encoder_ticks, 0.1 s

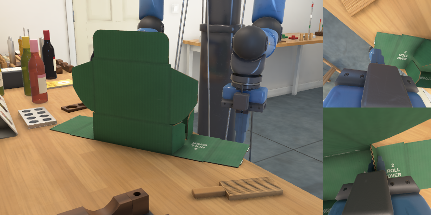R joints -11 -3 90 -5 -60 11, 505 -147 20, 46 1 -89, 3 -100 0, 6. L joints 4 6 91 1 -96 -3, 477 245 61, 3 -1 -100, 3 -100 1, 0. Torso joints 771. Base. Camera 1227 413 371, -85 -43 -30, -46 89 0
1918,2012,3075,1992,1360,2176,6,2098,2116,3089,2054,955,2016,0,771,0,0,2048

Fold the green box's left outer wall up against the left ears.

1917,2019,3048,1985,1381,2188,0,2136,2133,3003,2047,1006,1978,0,770,0,0,2048
